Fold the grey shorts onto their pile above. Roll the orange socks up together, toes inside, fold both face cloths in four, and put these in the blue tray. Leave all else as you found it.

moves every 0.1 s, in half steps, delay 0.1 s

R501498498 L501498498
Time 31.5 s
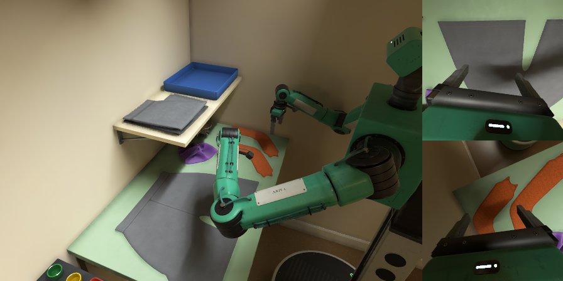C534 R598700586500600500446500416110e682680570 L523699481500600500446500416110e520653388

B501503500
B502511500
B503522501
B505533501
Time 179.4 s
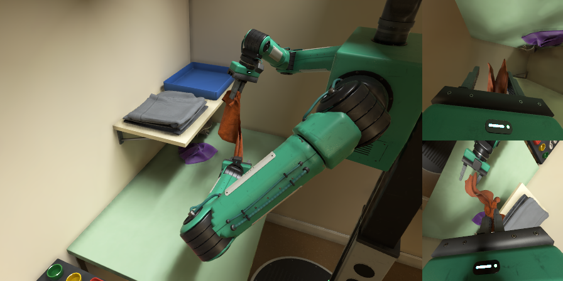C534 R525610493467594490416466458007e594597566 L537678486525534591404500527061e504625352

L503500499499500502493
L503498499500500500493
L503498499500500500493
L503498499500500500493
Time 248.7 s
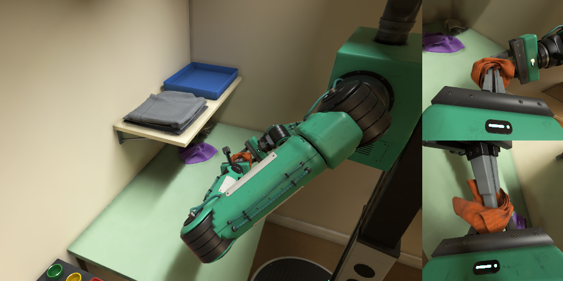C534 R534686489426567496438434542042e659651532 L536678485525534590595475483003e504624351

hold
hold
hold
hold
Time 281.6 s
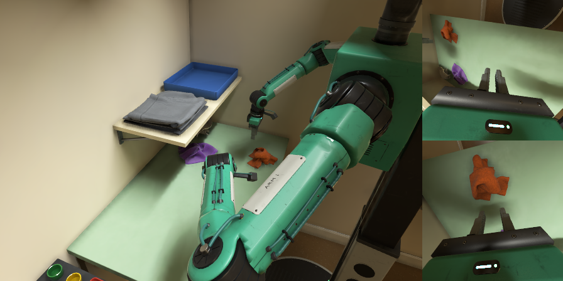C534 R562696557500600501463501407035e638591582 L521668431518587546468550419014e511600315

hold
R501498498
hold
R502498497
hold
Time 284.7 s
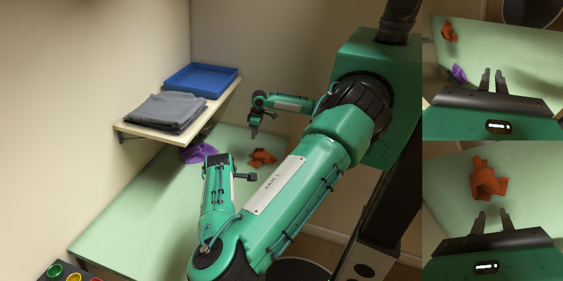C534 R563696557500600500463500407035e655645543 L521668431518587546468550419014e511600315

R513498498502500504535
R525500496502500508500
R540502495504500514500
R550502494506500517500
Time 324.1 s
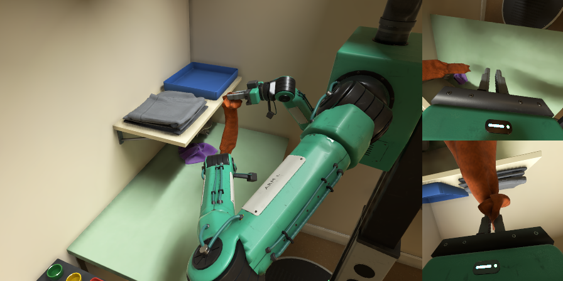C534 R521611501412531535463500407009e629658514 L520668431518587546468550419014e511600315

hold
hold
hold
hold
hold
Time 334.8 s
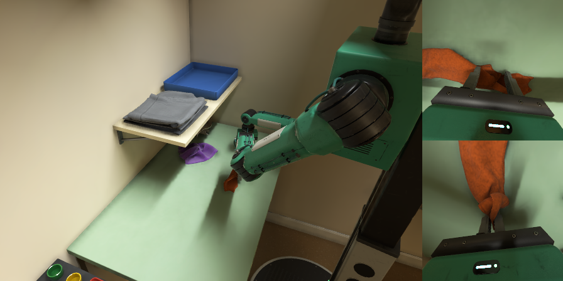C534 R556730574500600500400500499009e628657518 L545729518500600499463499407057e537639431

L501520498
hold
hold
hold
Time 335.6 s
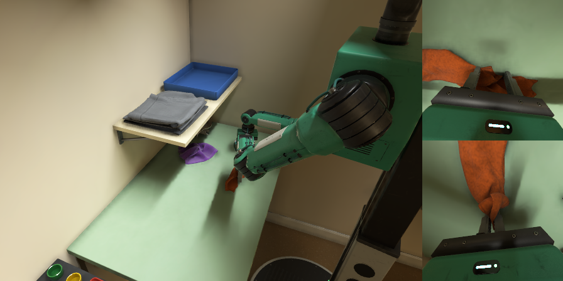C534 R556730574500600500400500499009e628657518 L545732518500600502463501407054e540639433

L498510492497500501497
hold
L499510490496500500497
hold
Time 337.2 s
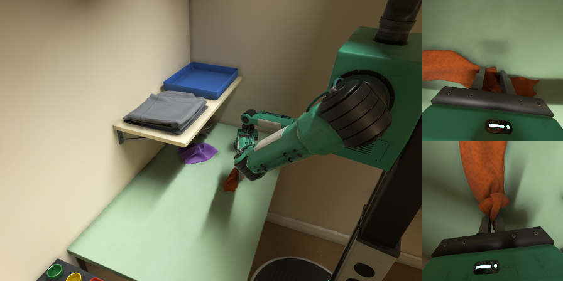C534 R556730574500600500400500499009e628657518 L545732519501600502463502407033e540639433

L498510487495500501497
hold
L497512489496500500497
hold
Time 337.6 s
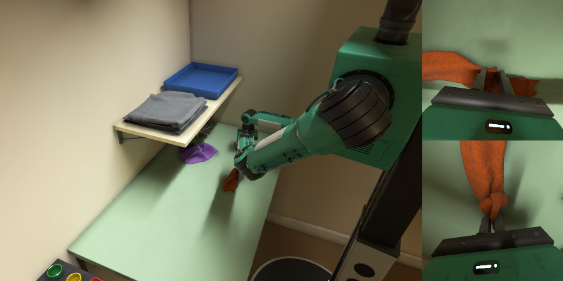C534 R556730574500600500400500499009e628657518 L545732519500600502463502407028e540639433

L498510487497500501497
hold
L497512489496498500497
hold
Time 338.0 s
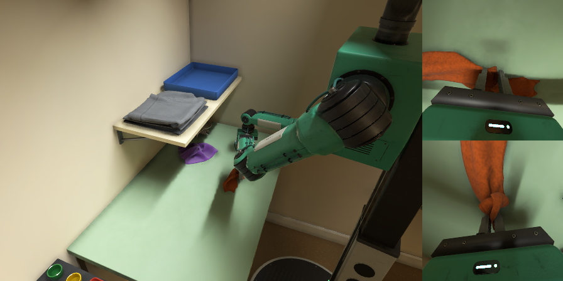C534 R556730574500600500400500499009e628657518 L545732519500600502463502407023e540639432

L497510489496500500497
hold
L497512489496500502497
hold
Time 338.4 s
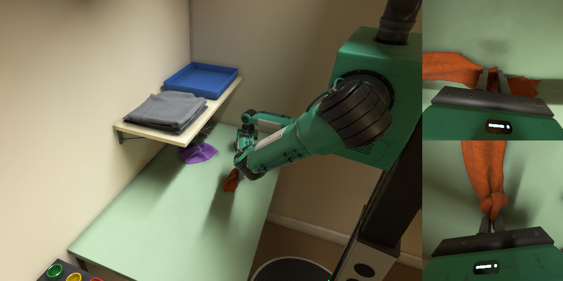C534 R556730574500600500400500499009e628657518 L545732519501600502463502407019e540639433

L498512487497498501497
hold
L498512487496500500497
hold
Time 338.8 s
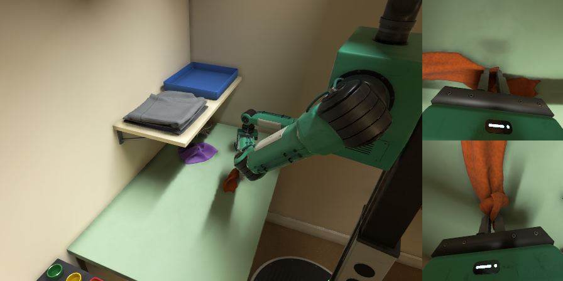C534 R556730574500600500400500499009e628657518 L545732519500600502463502407015e540639433

L498512487496500500497
hold
L498512487497498501497
hold
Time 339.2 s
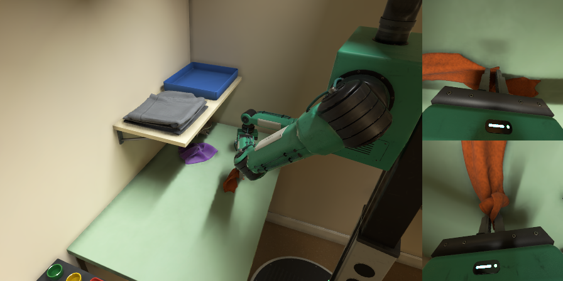C534 R556730574500600500400500499009e628657518 L545732519500600502463502407012e540639433

L498512487496500500497
hold
L497512489496500500497
hold
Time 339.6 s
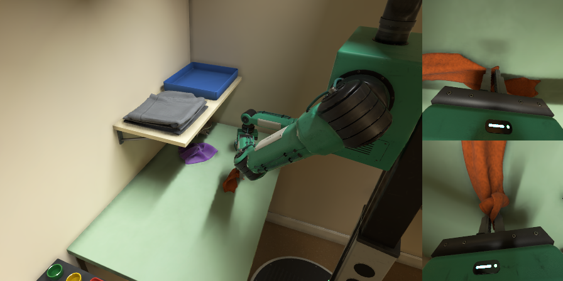C534 R556730574500600500400500499009e628657518 L545732519500600502463501407005e540639433

hold
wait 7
R499500497500500500518 L497504489500498500500
L497498489503498499500
L500486493506500497500
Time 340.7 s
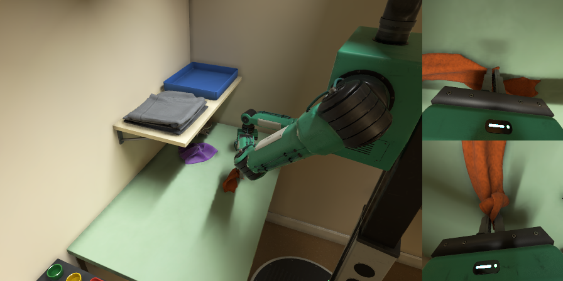C534 R556731574500600500400500499011e628657518 L545731519500600502463502407005e540639433

R499500495 L502476497509500496500
R500500493 L503470499510500494500
R501500494 L504468500510500494500
R501500494 L502466501512500495500e475498479
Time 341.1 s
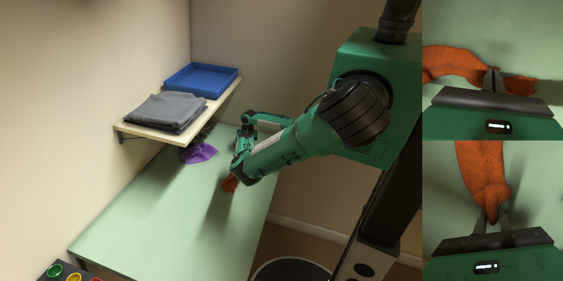C534 R555731574500600500400500499027e628657518 L545728519503600507463508407004e536640427

R501502494 L503468502512500495500e475498479
R500502496 L500476500509500496500
L502484501
R499498497 L501490498503500499500
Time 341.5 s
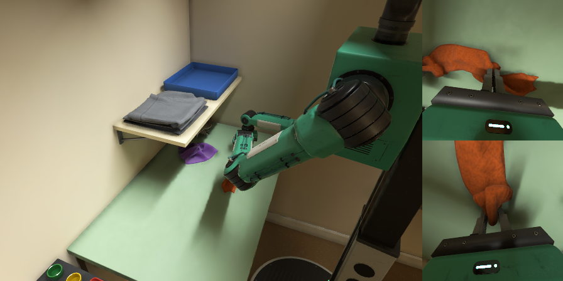C534 R556732573500600500400500499027e628657517 L545722519506599515464516408004e531641422

hold
hold
hold
hold
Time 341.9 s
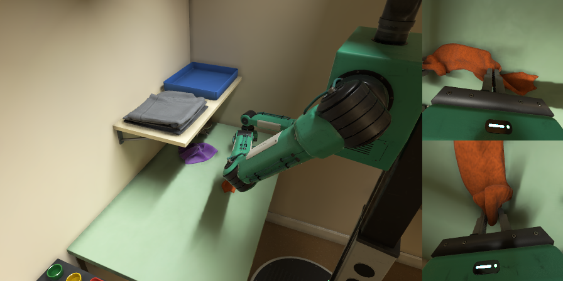C534 R555732573500600500400500499027e628657517 L545721519506599516464517408004e530641422

hold
R499496495
hold
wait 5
R501498498502500501494
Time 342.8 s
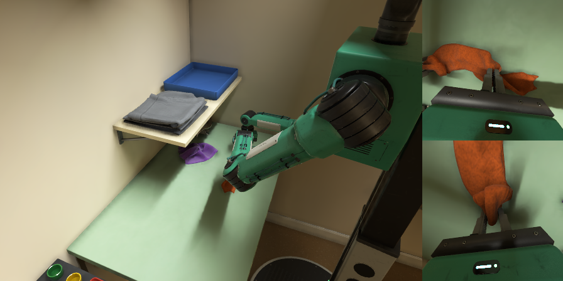C534 R555731572500600500400500499027e628657517 L545721519506599516464517408004e530641422

hold
R500498496500500500494
hold
hold
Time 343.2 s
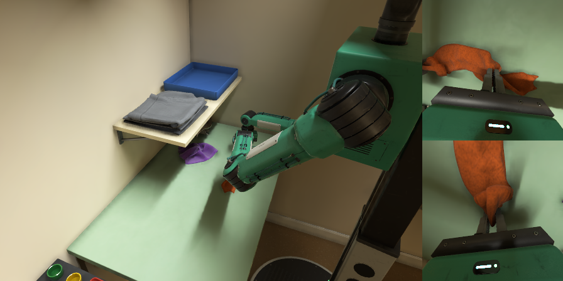C534 R555732572500600500400500499015e628657517 L545721519506599516464517408004e530641422

hold
hold
L501498498
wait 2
L498498492
L495498485503500499500
L491500476
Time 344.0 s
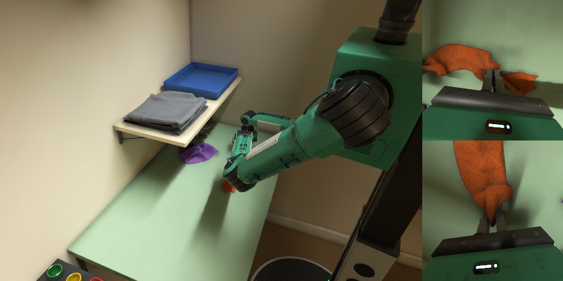C534 R555732572500600500400500499015e628657517 L545721519506599516464517408004e530641421

R501496498 L487498470504500498500
L486498469504500498500
L486500469505500499500
L487498470
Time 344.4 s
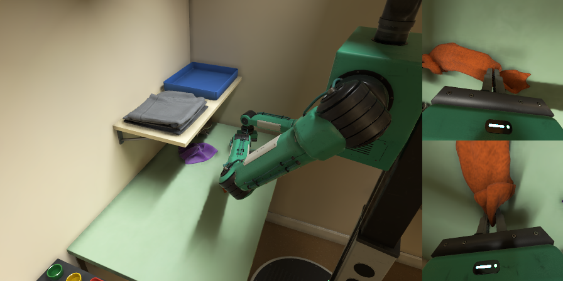C534 R555731572500600500400500499015e628657517 L542721513508598519464520409004e527642415

L486498469503500499500
L486498469504500498500
L487498470504500498500
L487498470505500499500e483498469
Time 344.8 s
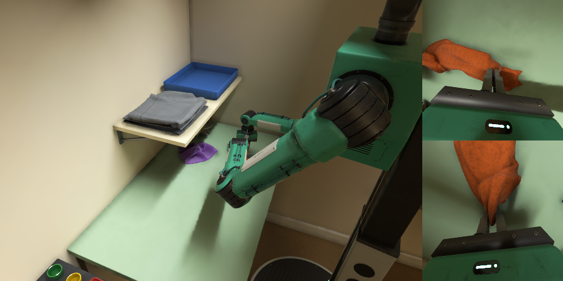C534 R555731572500600500400500499015e628657517 L539721507509597521464523410004e524643407

L487500470
L489500475503500499500
L493498484
L498498492
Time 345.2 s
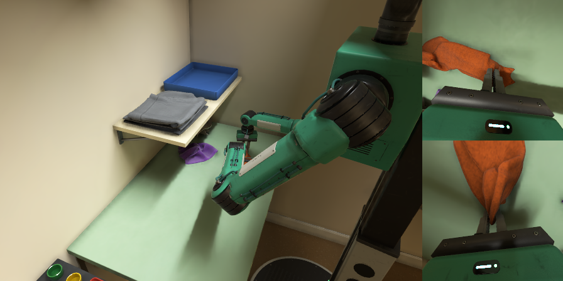C534 R555731572500600500400500499015e628657517 L537721502509597524464525410004e521643400

hold
hold
hold
hold
R502494497501500498540
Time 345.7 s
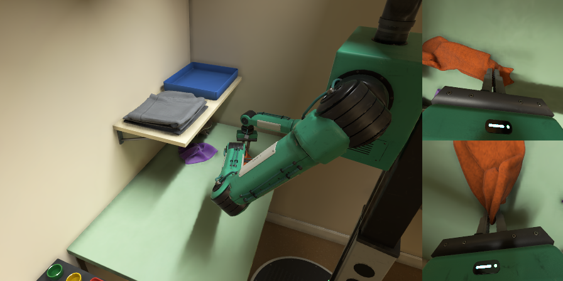C534 R555731572500600500400500499015e628657517 L536721502509597524464525410004e521643399

R500492496501500498540
R501488494500500500540
R501486491500500500540
R501490487500500500530
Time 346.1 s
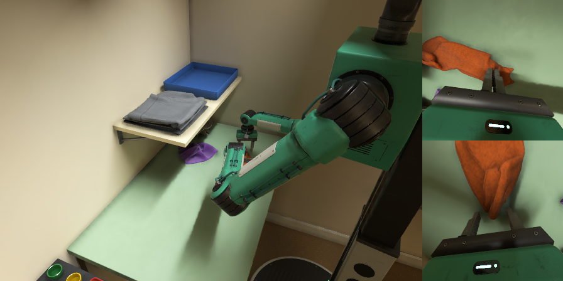C534 R555730572500600500400500499071e628657517 L536721502509597524464525410004e521643399

R501496482
R501500482
R498500483
R499504486
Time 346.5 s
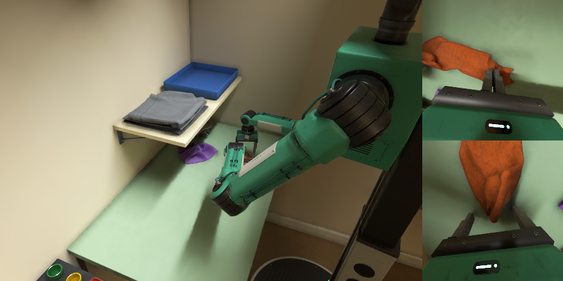C534 R555730569500600500400500499091e629658515 L536721502509597524464525410004e521643399

R503508488
R502512492
R501514494
R500510496
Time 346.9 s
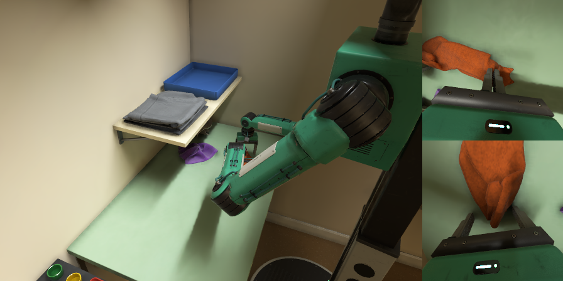C534 R555732567500600500400500499091e629658514 L536721502509597524464525410004e521643399

R501504498
hold
R501500498
hold
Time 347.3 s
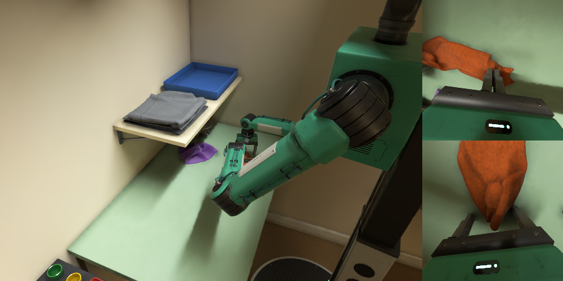C534 R555733567500600500400500499091e629658514 L536721502509597524464525410004e521643399

hold
R501496498500500500494
hold
hold
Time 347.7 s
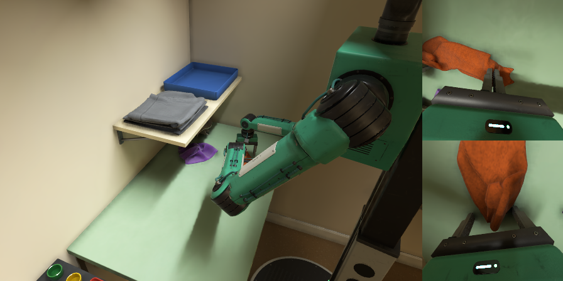C534 R555733567500600500400500499084e629658514 L536721502509597524464525410004e521643399

R501498498502500501494
hold
R501498498500500500494
R501498498
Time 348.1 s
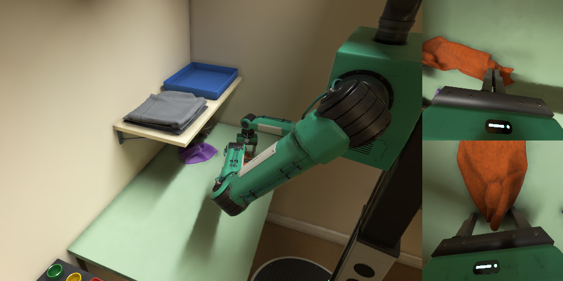C534 R555733567500600500400500499073e629658513 L536721502509597524464525410004e521643399

R501498498500500500494
hold
R501498498500500500494
hold
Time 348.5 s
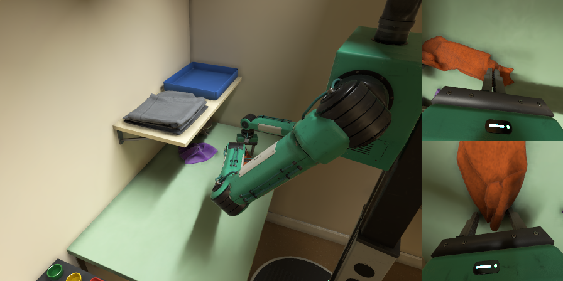C534 R555733567500600500400500499061e629658513 L536721502509597524464525410004e521643399

R501498498500500500494
hold
R501496498500500500494
hold
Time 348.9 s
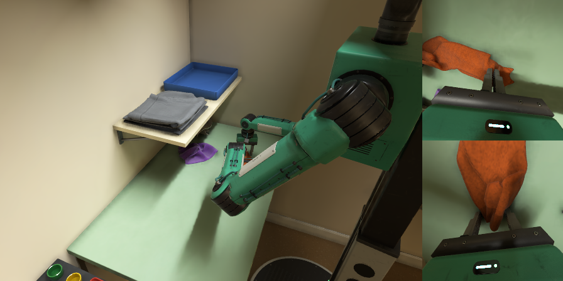C534 R555733567500600500400500499049e629658514 L536721502509597524464525410004e521643399

R501498498500500500494
hold
R501498498502500501494
hold
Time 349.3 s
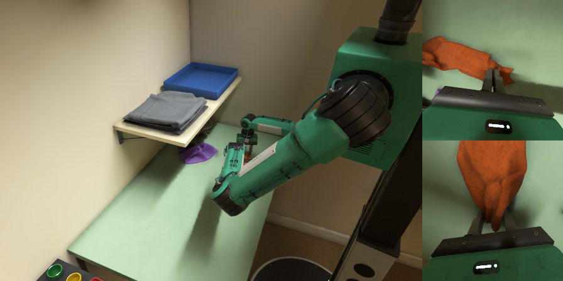C534 R555733567500600500400500499037e629658514 L536721502509597524464525410004e521643399

R502498497500500500494
hold
R501498498500500500494
hold
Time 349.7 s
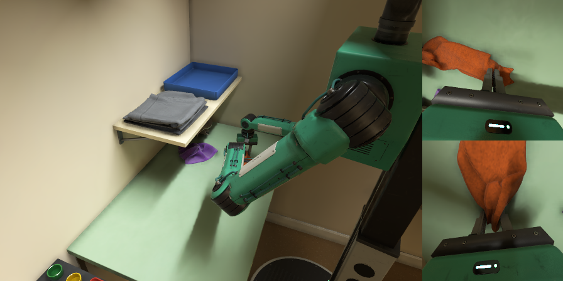C534 R555733567500600500400500499025e629658513 L536721502509597524464525410004e521643399

R501498498500500500494
hold
R501496498500500500494
hold
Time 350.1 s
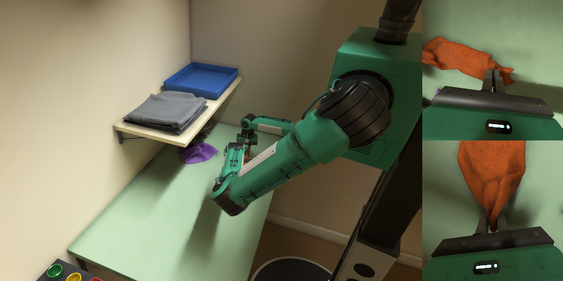C534 R555733567500600500400500499013e629658513 L536721502509597524464525410004e521643399

R501498498500500500496
hold
R501498498500500500497
hold
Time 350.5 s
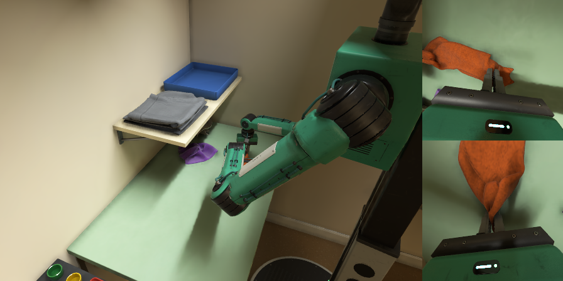C534 R555733567500600500400500499006e629658514 L536721502509597524464525410004e521643399

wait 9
L501498498501500498540
hold
hold
hold
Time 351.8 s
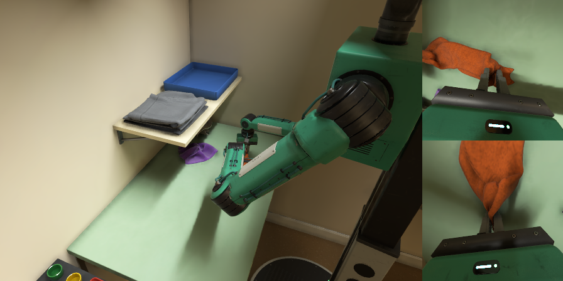C534 R555733567500600500400500499006e629658514 L536721502510597524464526410028e521643399

hold
hold
hold
hold
L500490496502500501500
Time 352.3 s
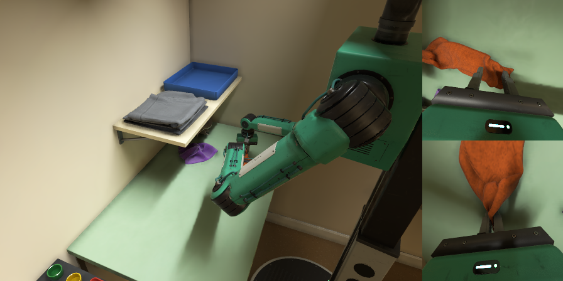C534 R555733567500600500400500499006e629658514 L536721502510597524464526410044e521643399

L500474493504500500500
L497456489508500498500
L494440483512500495500
L490434473515498495500
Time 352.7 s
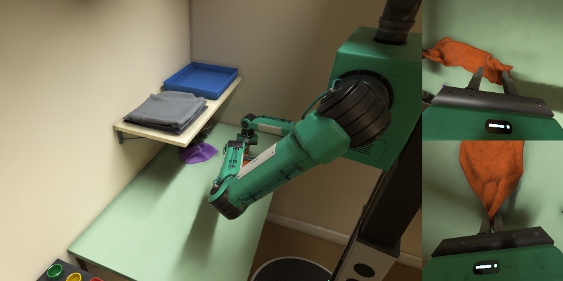C534 R555733567500600500400500499006e629658514 L536714500511595528465530411044e519642395

L489434466520496493500e475488428
R500490496502498501500 L489438459526494492500e477488415
R499478495504494500500 L487442455526492492500
R498460492506490501500 L485446450526492492500
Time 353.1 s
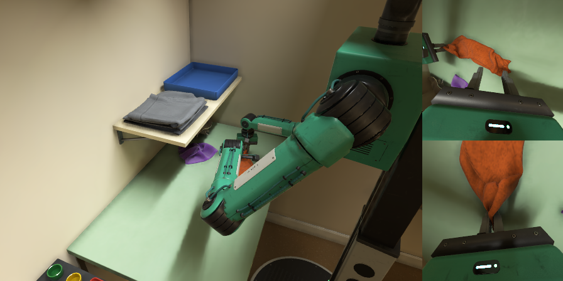C534 R555732567500600500400500498006e629659513 L533701493514589543469545416044e514640380

R495444488511486502500 L485450445525494493500
R495436485512482503500 L485454443523494492500
R494434483511482502500 L484458440523494492500
R492436482511482502500 L483464437522494494500
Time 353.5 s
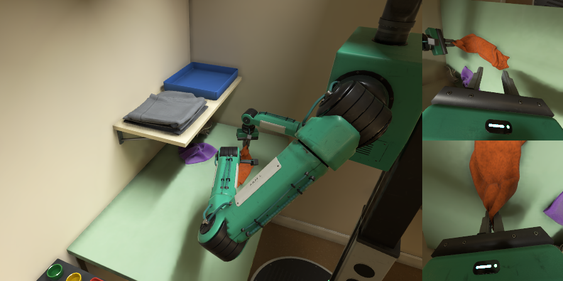C534 R554721564498600508401499487006e634660512 L530690482516580558476560424044e513637360

R490436481512480503500e518498506 L481468436522494494500
R491438479514478504500e521498508 L481472436522494494500
R491438476514476508500 L483476433520494493500
R488438472513476510500 L482480432519494495500
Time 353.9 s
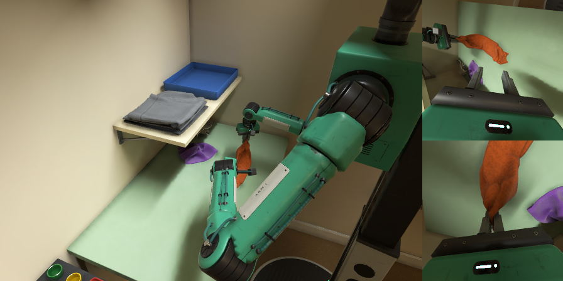C534 R551707560494598517404499472006e638660512 L525684468517569571482573434044e514629340

R486440471515476511500 L482482432519494495500e494436430
R485442470516476509500 L484488440515496495500e490440446
R487444467516474509500 L487492455511496497500e493456464
R485444466513474510500 L495496476
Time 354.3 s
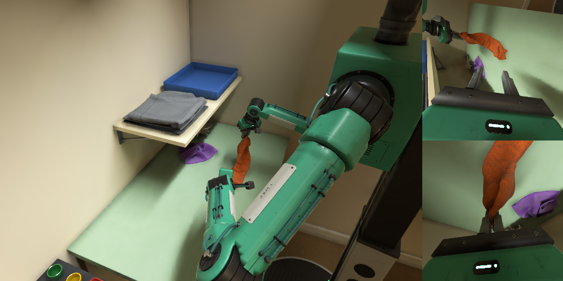C534 R548695553484595526411497455006e644660512 L521681454517559579488581442044e514617325

R485446466513476510500 L501496491503500499500
R485446466515476511500
R484446463515476511500
R484446463514476508500
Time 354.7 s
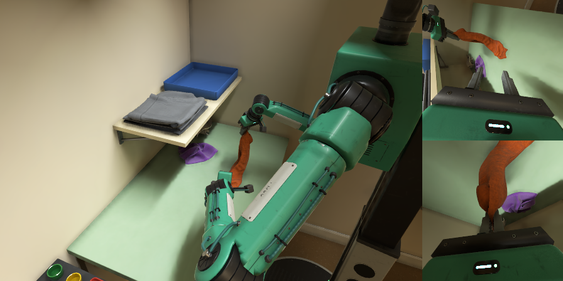C534 R544683546471590531421496439006e648660512 L521681452516557580488582444044e513614322

R484446463514476508500
R484446463515476511500
R484446463515476511500
R484446463514476512500
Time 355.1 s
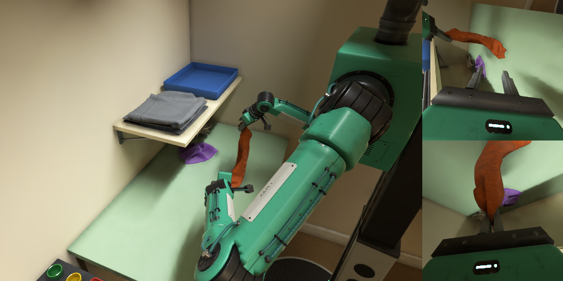C534 R541672538460585535433498426006e649659514 L521681452517557580488582444044e513614322

R483446465511478513500
R483446465508480514500e500494516
R482446464508480514500
R482446464507482516500
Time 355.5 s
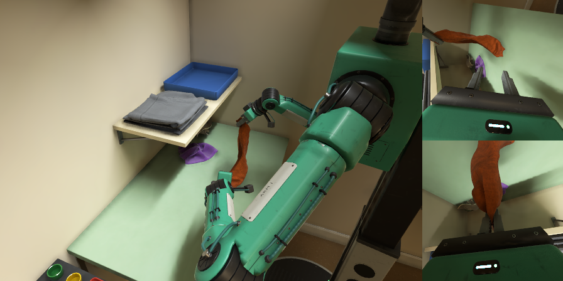C534 R537660530447577534445499417006e650659516 L521681452517557580488582444044e513614322

R483448462506482517500
R483446462506482517500
R483446462507482516500
R482448464507484516500
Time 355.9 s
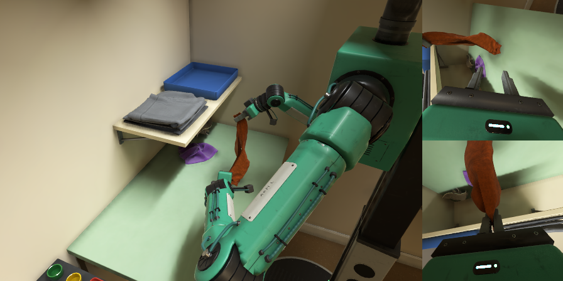C534 R532649522434569530457498410006e649658518 L521681452517557580488582444044e513614322

R482448464506484517500
R482446464506482517500
R484444463507482516500
R483444465507482516500
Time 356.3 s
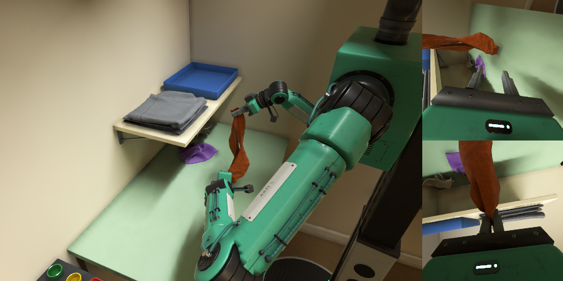C534 R528638515423559525468498405006e646658519 L521681452517557580488582444044e513614322

R485444466508482518500
R486442469506482517500
R489440471504484516500
R488440472504486516500e474494517
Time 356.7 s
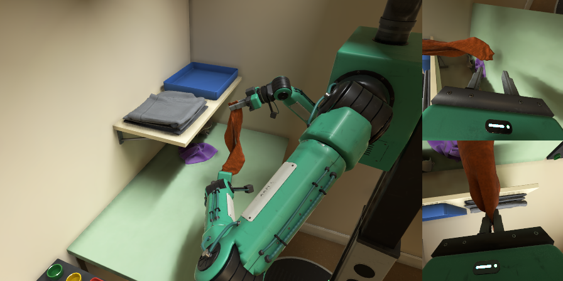C534 R524626508414548517480500402006e642657521 L521681452517557580488582444044e513614322

R489440475503488515500e470494515
R491438476502488517500e469492510
R491436476502488517500e468492512
R493444480501490514500
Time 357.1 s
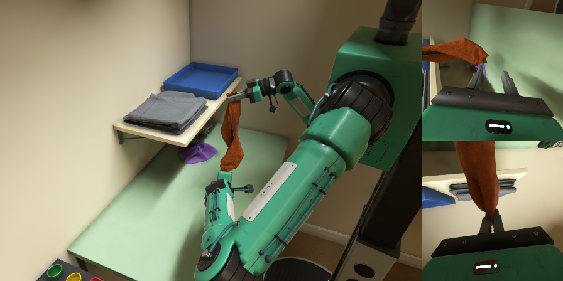C534 R521613502408537510489500401006e636656523 L521681452517557580488582444044e513614322

R498458487501494510500
R501474494501496505500
hold
hold
